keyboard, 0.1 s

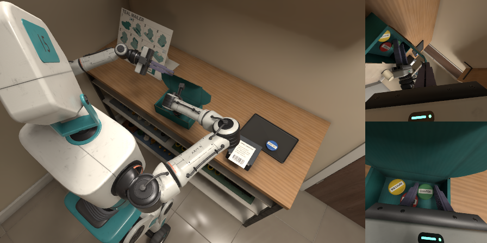R 17 873 673, 32 81 48, 83 0 -55, 51. L -71 683 747, 91 26 -32, 41 -66 63, 2. Base. Camera 1701, -2 83 56, 100 2 0

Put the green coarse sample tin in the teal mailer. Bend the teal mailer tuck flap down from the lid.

R> x11 L> f1 s1 i3 l2 x2
